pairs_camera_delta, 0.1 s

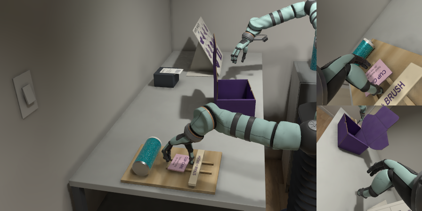R 422 -234 1745, -10 92 37, -79 15 -59, 50, tips 12 8 105, 18 71 105, 4 70 105. L 71 179 1107, 5 91 42, 93 11 -35, 65, tips 13 0 105, 17 -78 105, 3 -78 105. Base. Camera 666, -5 -91 -42

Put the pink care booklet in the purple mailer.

R: position x=+0 y=+0 z=+0 grip=+1 thumb thumb_x=+0 thumb_y=+0 thumb_z=+0 index index_x=-1 index_y=-1 index_z=+0 middle middle_x=+0 middle_y=+0 middle_z=+0 | L: position x=+0 y=+6 z=+3 grip=-1 thumb thumb_x=+0 thumb_y=-1 thumb_z=+0 index index_x=+0 index_y=+0 index_z=+0 middle middle_x=+0 middle_y=+0 middle_z=+0 | base forward=+0 left=+0 turn_left=+0.0
